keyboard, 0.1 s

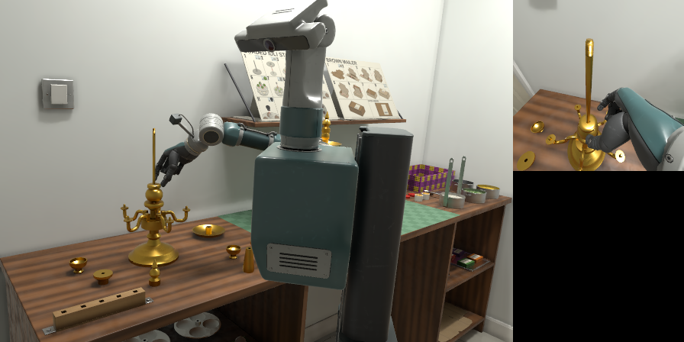R -272 293 1204, -43 86 -26, -54 -2 84, 36, tips 15 12 124, 15 81 126, 7 44 74, -10 40 65, -21 39 59. Base. Camera 534, 1 21 98, 100 -5 0

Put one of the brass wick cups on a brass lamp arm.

> d6 r4 w4
